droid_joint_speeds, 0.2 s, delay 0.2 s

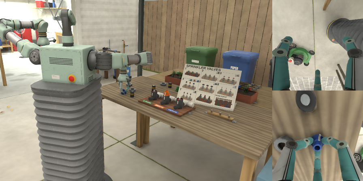R joints 86 35 -103 94 -121 89 102, 519 -190 28, 0 -1 -100, -37 93 0, 27, tips 0 -22 146, 18 10 146, -19 10 146. L joints -9 116 26 121 -95 108 -86, 333 386 313, 0 0 -100, 0 -100 0, 142, tips 0 82 147, 71 -41 147, -71 -41 147. Torso joints 399. Base. Camera -1198 -711 644, 92 22 -32, 24 -97 2

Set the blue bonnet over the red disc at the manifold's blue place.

[0.38, 0.23, 0.02, 0.28, 0.16, 0.30, 0.23, 0.92, 0.000, 0.000, 0.000, 0.005, 0.005, 0.002, 0.000, 0.000, 0.000, 0.00, -0.01, 0.00, 0.01, 0.00, 0.00, 0.01, 0.00, 0.000, 0.000, 0.000, 0.000, 0.000, 0.000, 0.000, 0.000, 0.000, 0.002, 0.000, 0.000, 0.00]
